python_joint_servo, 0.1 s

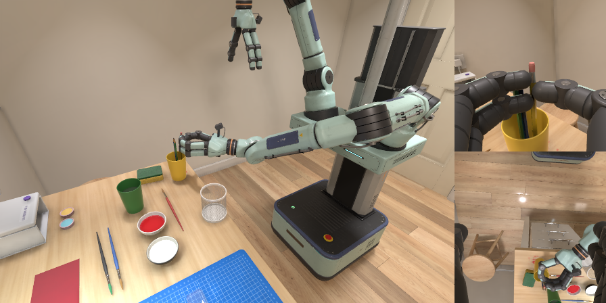R joints -9 12 9 84 -57 110 -107, 518 -234 404, 0 0 -100, 0 100 0, 152, tips 0 -92 177, 15 90 178, -15 90 178. L joints 9 77 38 85 -24 -48 67, 834 -157 163, 76 -64 6, -64 -77 -4, 0, tips 0 14 159, 15 -8 160, -15 -7 161. Torso joints 415. Camera 1072 600 582, -43 -74 -52, -86 50 0
right.servo_j([-0.157, 0.211, 0.153, 1.461, -0.988, 1.927, -1.870])
right.gripper.move(0.152)
right.move_thumb(0.000, -0.092, 0.177)
right.move_index(0.015, 0.090, 0.178)
right.move_middle(-0.015, 0.090, 0.178)
left.servo_j([0.164, 1.336, 0.661, 1.484, -0.415, -0.842, 1.170])
left.gripper.move(0.000)
left.move_thumb(0.000, 0.014, 0.159)
left.move_index(0.015, -0.008, 0.160)
left.move_middle(-0.015, -0.007, 0.161)
torso.move(0.415)

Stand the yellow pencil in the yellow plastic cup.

left.servo_j([0.166, 1.355, 0.658, 1.470, -0.428, -0.844, 1.174])
left.move_thumb(0.000, 0.012, 0.157)
left.move_index(0.015, -0.006, 0.159)
left.move_middle(-0.015, -0.006, 0.161)
